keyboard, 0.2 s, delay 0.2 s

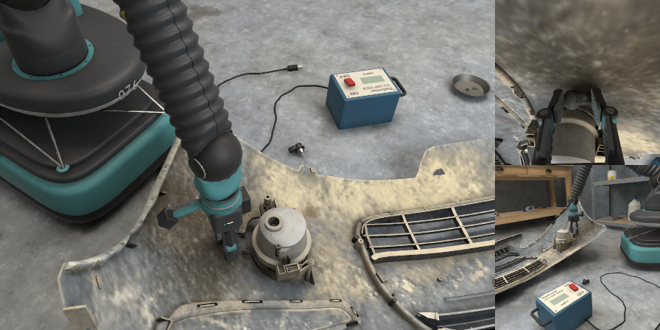R -49 674 406, 2 100 -3, -36 4 93, 38. Camera 855, -1 75 66, 100 1 0

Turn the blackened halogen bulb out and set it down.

> z14
